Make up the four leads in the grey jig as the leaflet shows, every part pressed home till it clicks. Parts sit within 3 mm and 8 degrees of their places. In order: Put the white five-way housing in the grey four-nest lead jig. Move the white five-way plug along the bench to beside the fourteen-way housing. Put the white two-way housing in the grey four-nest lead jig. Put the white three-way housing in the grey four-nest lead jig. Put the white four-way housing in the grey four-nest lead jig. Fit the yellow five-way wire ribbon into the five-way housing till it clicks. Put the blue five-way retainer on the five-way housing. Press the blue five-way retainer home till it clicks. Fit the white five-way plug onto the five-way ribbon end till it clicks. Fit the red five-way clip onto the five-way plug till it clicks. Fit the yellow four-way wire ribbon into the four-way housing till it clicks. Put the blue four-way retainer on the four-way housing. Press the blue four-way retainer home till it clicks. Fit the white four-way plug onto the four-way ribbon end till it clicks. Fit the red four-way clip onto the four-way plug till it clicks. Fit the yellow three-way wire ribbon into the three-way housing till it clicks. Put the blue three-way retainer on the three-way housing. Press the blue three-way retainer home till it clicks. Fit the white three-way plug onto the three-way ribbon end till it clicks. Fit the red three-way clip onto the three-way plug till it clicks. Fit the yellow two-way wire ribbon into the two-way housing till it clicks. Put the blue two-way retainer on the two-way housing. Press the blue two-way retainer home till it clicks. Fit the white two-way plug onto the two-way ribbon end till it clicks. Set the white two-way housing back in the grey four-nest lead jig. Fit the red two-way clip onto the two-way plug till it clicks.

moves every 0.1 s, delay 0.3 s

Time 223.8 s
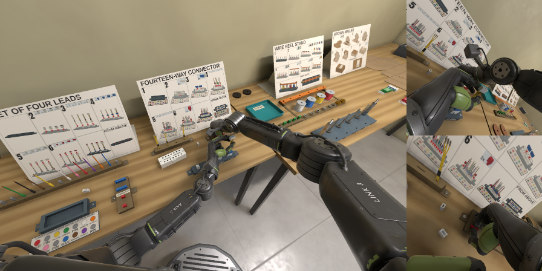C550 R513656380500600501455499589000t518536605i519554607m506544571r490540563l479539557e568583300 L525631355584504554554505416012t515467624i524440625m506440625r490459566l479461559e444631256 E506549

R500491499t500502499m500500497l500501498e501493503
R501482499i500498499r500501498
R502470498501501500500m500501498l500501499
R505460497501501501500r500502499
R508453494
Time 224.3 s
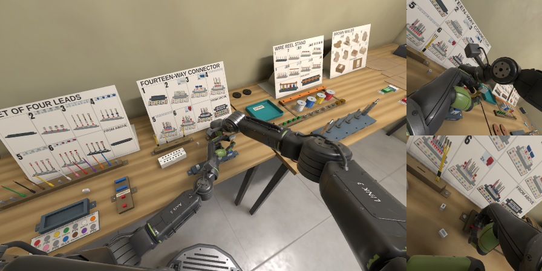C550 R513654380500600501455499589000t518536606i519554607m506544567r490540560l479540554e568582300 L525631355584504554554505416012t515467624i524440625m506440625r490459566l479461559e444631256 E506549

R511453489500500501500e528475497
R514456481501501502500e533477493
R517461473e536481488
R519469465500500501500e538486483
R519478459500500501500e537490480
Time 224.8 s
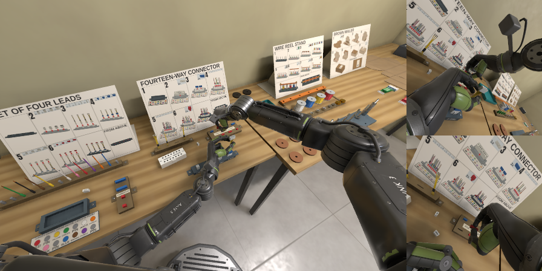C550 R516634378499600503456497590000t518536606i519554607m506545565r490542558l478541553e580571300 L525631354584504554554505416012t515467624i524440625m506440625r490459566l479461559e444632256 E506549

R514482462e532491480
R508485469500500501500e522492485
R503498482e510501492
R500510494e501507498
R499510499e499505500
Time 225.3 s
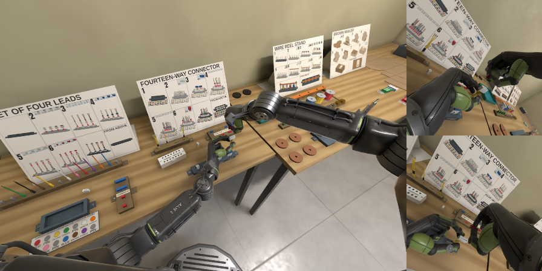C549 R527616361496600505456494590000t518536606i519554607m506545565r490542558l478541553e604562292 L526630357584504555555505416012t515467624i524440625m506440625r490459566l479461559e446630258 E506549

hold
hold
hold
hold
hold
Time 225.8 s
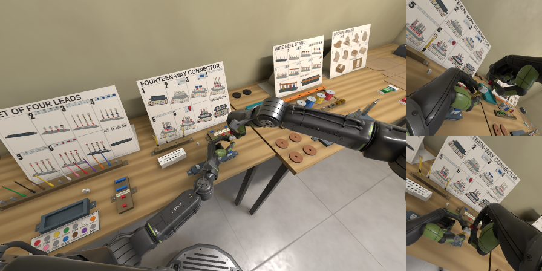C549 R528619358496600504456494590000t518536606i519554607m506545565r490542558l478541553e604563291 L526630357584504555555505416012t515467624i524440625m506440625r490459566l479461559e446630258 E506549

hold
R499500499500502501500 Lt500496500i500505500m500505500
R498501499501503502500
Lt500496500i500506500m500505500
Lt500496500i500506500m500505500
R499499499 L499497500t500496500m500505500
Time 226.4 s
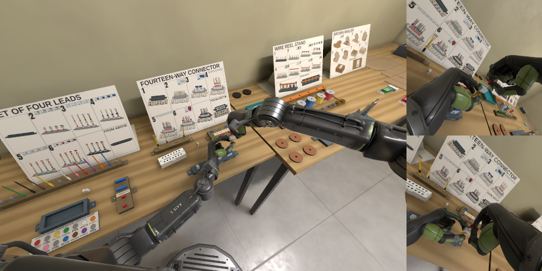C549 R528619358495600504457494590000t518536606i519554607m506545565r490542558l478541553e604564291 L526630357584504555555505416010t515466624i524441626m506441626r490459566l479461559e446630258 E506549

L499495500t500496500
L499494500t500496498i499503498m500502498
L499495499t501490496i498505497m500504497r500500498l500499498
L499496499t501486494i498507497m499505496r500500497l501500497
Ll501499497
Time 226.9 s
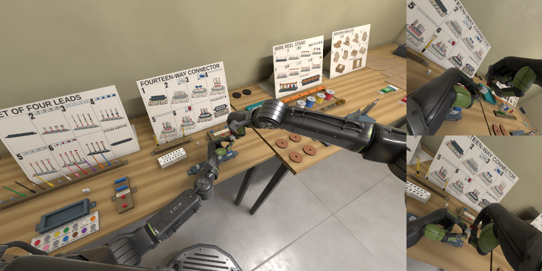C549 R527620358494600505459493591000t518536606i519554607m506545565r490542558l478541553e605564291 L526629357584504555555505416000t515462625i524448626m506448626r490459566l479461559e446630258 E506549

Lr500500497l501499497
Lt501488496i498508497r500500497
Lm500506498l500500498
Lr500500497l500500498
hold
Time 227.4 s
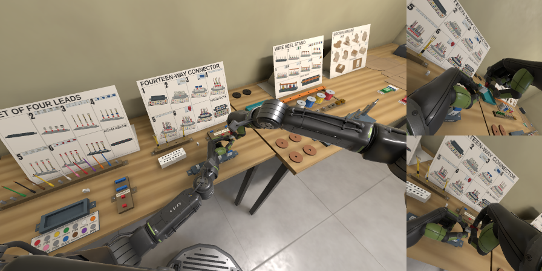C549 R527620358494600505459493591000t518536606i519554607m506545565r490542558l478541553e605564291 L526628357583504555555505416000t515460623i524448626m505448625r490459562l479460556e446630258 E506549

Lm500505497r500499497l500499498
hold
hold
Lr500499499l500499499
hold
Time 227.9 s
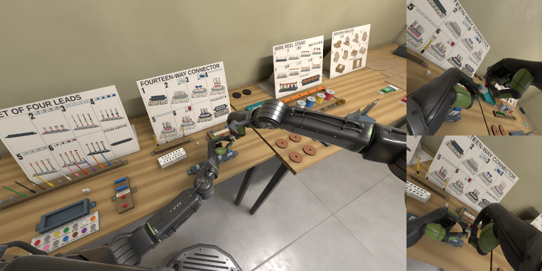C549 R527620358494600505459493591000t518536606i519554607m506545565r490542558l478541553e605564291 L526628357584504555555505416000t515461624i523449625m506449625r490459558l479460553e446630258 E506549

hold
hold
hold
hold
hold
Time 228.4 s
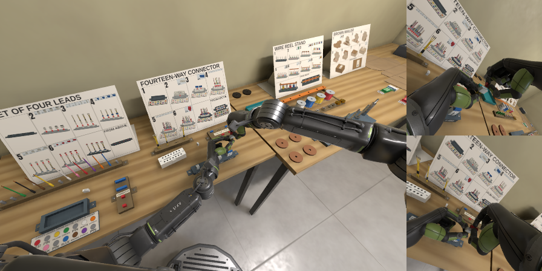C549 R527620358494600505459493591000t518536606i519554607m506545565r490542558l478541553e605564291 L526628357584504555555505416000t515461624i523449625m506449625r490458557l478458551e446630258 E506549

hold
hold
hold
hold
hold
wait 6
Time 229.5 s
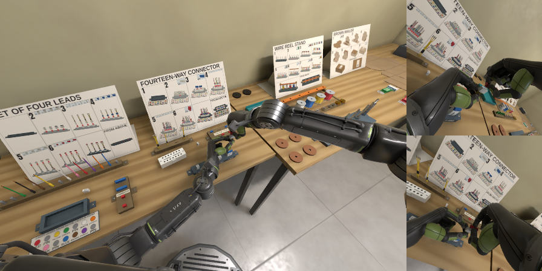C549 R527620358494600505459493591000t518536606i519554607m506545565r490542558l478541553e605564291 L526628357584504555555505416000t515461624i523449625m506449625r490458557l478458551e446630258 E506549

hold
hold
hold
hold
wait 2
R499500498501499501500
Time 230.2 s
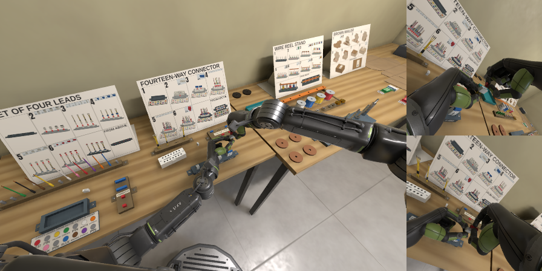C549 R527620358494600505459493591000t518536606i519554607m506545565r490542558l478541553e605564291 L526628357584504555555505416000t515461624i523449625m506449625r490458557l478458551e446630258 E506549

R499501498502499501500
R500500498502499501500
hold
R499499499
hold
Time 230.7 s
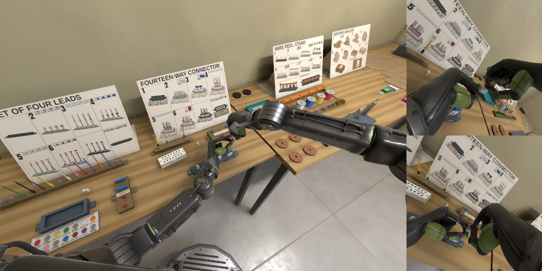C549 R527620358492599507458490590000t518536606i519554607m506545565r490542558l478541553e606565290 L526628357584504555555505416000t515461624i523449625m506449625r490458557l478458551e446630258 E506549

hold
hold
hold
Lt502487495i499507497m500504498r499499499
hold
hold
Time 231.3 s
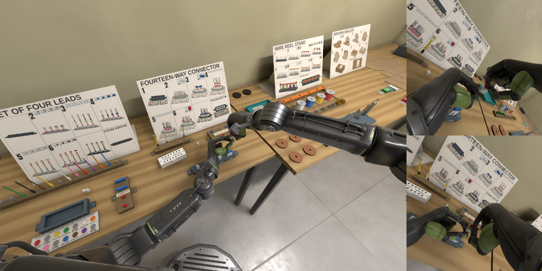C549 R527620358492599507458490590000t518536606i519554607m506545565r490542558l478541553e606565290 L526628357584504555555505416000t515461624i523449625m506449625r490458557l478458551e446630258 E506549

hold
hold
hold
hold
hold
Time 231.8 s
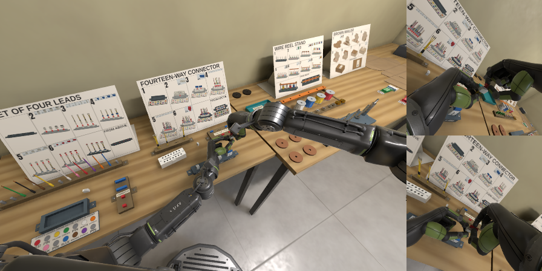C549 R527620358492599507458490590000t518536606i519554607m506545565r490542558l478541553e606565290 L526628357584504555555505416000t515460624i525449625m507448625r489457556l478458551e446630258 E506549

hold
hold
hold
hold
hold
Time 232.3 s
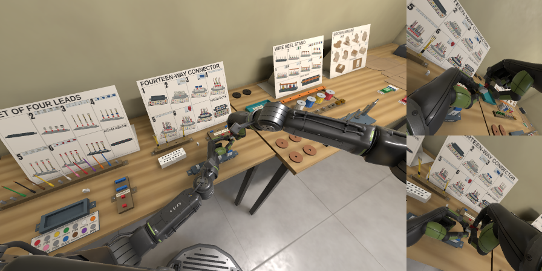C549 R527620358492599507458490590000t518536606i519554607m506545565r490542558l478541553e606565290 L526628357584504555555505416000t515460624i525449625m507448625r489457556l478458551e446630258 E506549

hold
Rt499502499i500497499m500500501r500500501
hold
hold
hold
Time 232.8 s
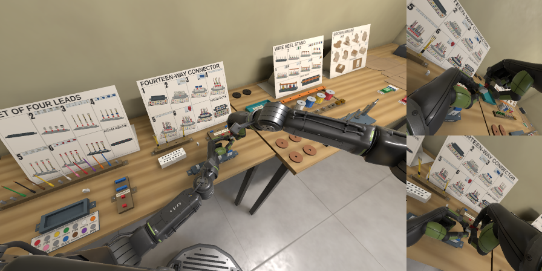C549 R527620358492599507458490590000t518536606i519554607m506545565r490542558l478541553e606565290 L526628357584504555555505416000t515460624i525449625m507448625r489457556l478458551e446630258 E506549

hold
hold
hold
hold
R499498498502501501500
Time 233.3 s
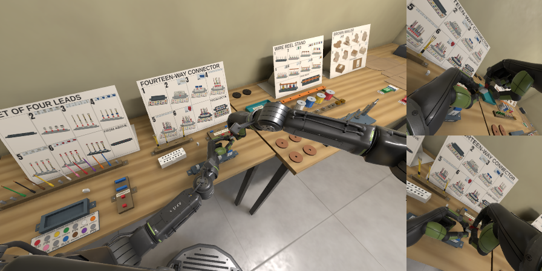C549 R527620358492599507458490590000t517536605i519554607m506545566r490542559l478541553e606565290 L526628357584504555555505416000t515460624i525449625m507448625r489457556l478458551e446630258 E506549

R500498497503501501500
R500498498503500501500
hold
R499499499500500500500
hold
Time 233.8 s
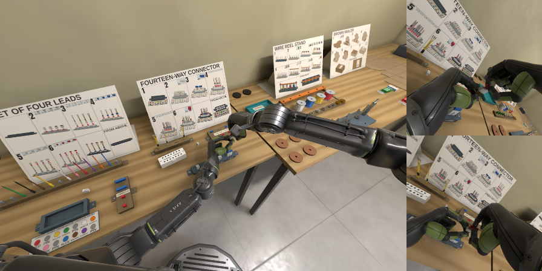C549 R528620357491599510458487590000t517536605i519554607m506545566r490542559l478541553e606566289 L526628357584504555555505416000t515460624i525449625m507448625r489457556l478458551e446630258 E506549

Lt503487495m499506497
hold
hold
hold
hold
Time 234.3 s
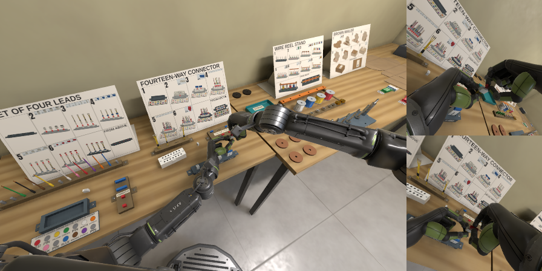C549 R528620357491599510458487590000t517536605i519554607m506545566r490542559l478541553e607566289 L526628357584504555555505416000t516460624i525449625m507448625r489457556l478458551e446630258 E506549

hold
hold
hold
hold
hold
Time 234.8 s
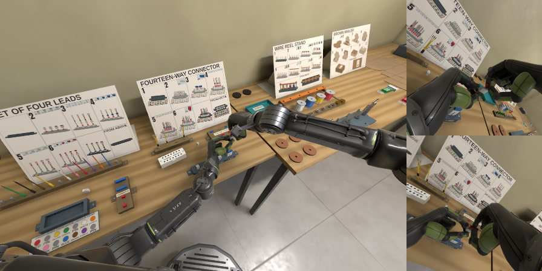C549 R527620357491599510458487590000t517536605i519554607m506545566r490542559l478541553e607566289 L526628357584504555555505416000t516460624i525449625m507448625r489457556l478458551e446630258 E506549

hold
hold
hold
hold
hold
hold
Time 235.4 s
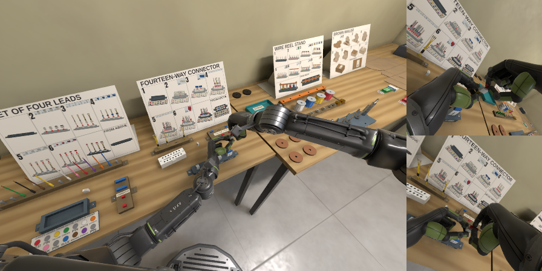C549 R527620357491599510458487590000t517536605i519554607m506545566r490542559l478541553e607566289 L526628357584504555555505416000t516460624i525449625m507448625r489457556l478458551e446630258 E506549

hold
hold
Rt501502500
hold
hold
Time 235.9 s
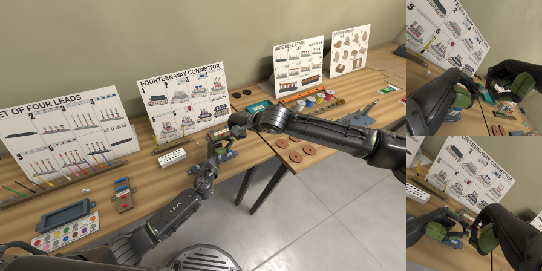C549 R527620357491599510458487590000t516536605i519554607m506545566r490542559l478541553e607566289 L526628357584504555555505416000t516460624i525449625m507448625r489457556l478458551e446630258 E506549

hold
hold
hold
hold
hold
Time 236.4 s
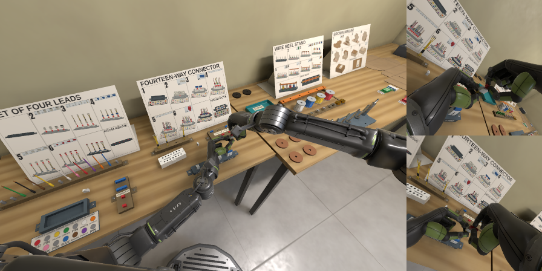C549 R527620357491599510458487590000t517536606i519554607m506545566r490542559l478541553e607566289 L526628357584504555555505416000t516460624i525449625m507448625r489457556l478458551e446630258 E506549

hold
hold
hold
hold
Lt501487495i497507497
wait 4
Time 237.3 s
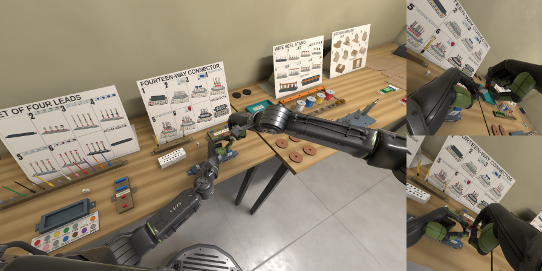C549 R527620357491599510458487590000t517536606i519554607m506545566r490542559l478541553e607566289 L526628357584504555555505416000t516460624i524448625m507448625r489457556l478458551e446630258 E506549

hold
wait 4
R499499499501502500500
R499499499502503501500
R499499499503503501500
R499500499502503501500
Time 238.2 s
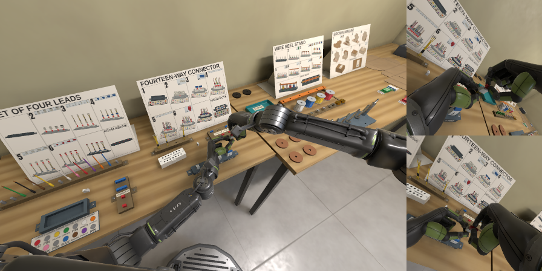C549 R527620357491599510458487590000t517536606i519554607m506545566r490542559l478541553e607566289 L526628357584504555555505416000t516460624i524448625m507448625r489457556l478458551e446630258 E506549

hold
hold
hold
hold
Rt501503499
